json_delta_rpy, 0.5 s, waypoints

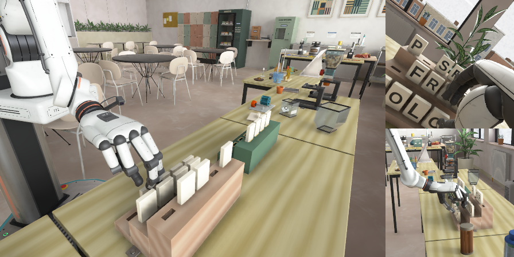R 633 -255 99, 41 -16 -90, 83 -34 44, 40, tips 22 36 177, 33 97 178, 9 97 178, -14 57 94, -30 55 84. Base. Camera 838 -607 418, -22 88 -43, 97 26 2

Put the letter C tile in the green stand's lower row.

{"arm": {"position": {"x": 2.2, "y": 0.6, "z": -2.9}, "rotation": {"roll": -0.2, "pitch": 0.0, "yaw": -0.2}, "grip": 0.30, "thumb": {"thumb_x": -0.5, "thumb_y": -0.5, "thumb_z": 0.0}, "index": {"index_x": 0.0, "index_y": -0.4, "index_z": -0.1}, "ring": {"ring_x": 0.0, "ring_y": -0.3, "ring_z": -0.8}, "little": {"little_x": 0.4, "little_y": -0.1, "little_z": 0.0}}}
